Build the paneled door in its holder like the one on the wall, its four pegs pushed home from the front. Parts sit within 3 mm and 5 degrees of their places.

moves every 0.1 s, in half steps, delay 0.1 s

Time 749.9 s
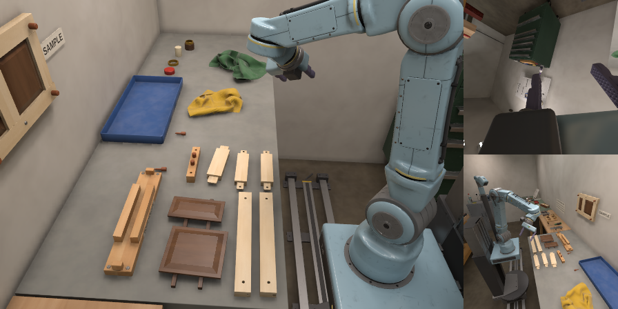C539 R546608465562566542423540550072e576547397

hold
R500496500
R500482500e500482500
R500466500e500464500
R500454500e500456500
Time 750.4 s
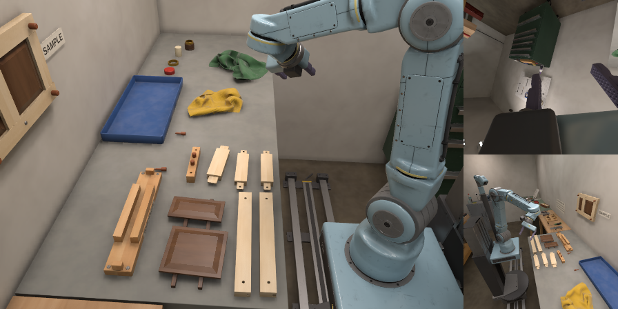C539 R546604465562566542423540550072e576543396

R500450500e502458499
R500454500e502460499
R500458500e500460500
R500460500e500460500
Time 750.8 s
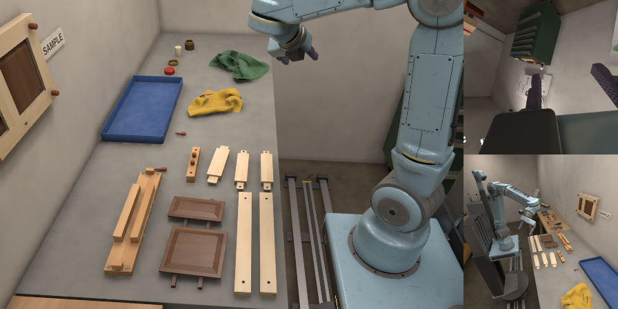C539 R546595465562566542423540550072e576536396

R500462500e498460501
R500474500e497460502
R500490500
hold
